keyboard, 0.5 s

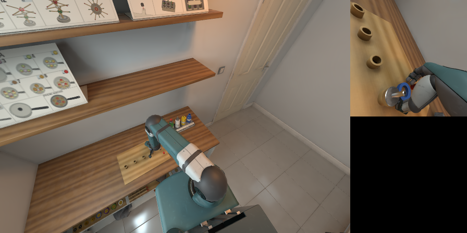R -227 1028 492, 11 98 15, -81 0 58, 57, tips 15 11 125, 21 83 126, 4 83 125. Base. Camera 1059, 0 76 65, 100 0 0

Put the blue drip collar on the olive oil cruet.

> f4 x14 thumb 0 10 0 index 0 -8 0 middle 0 -9 0
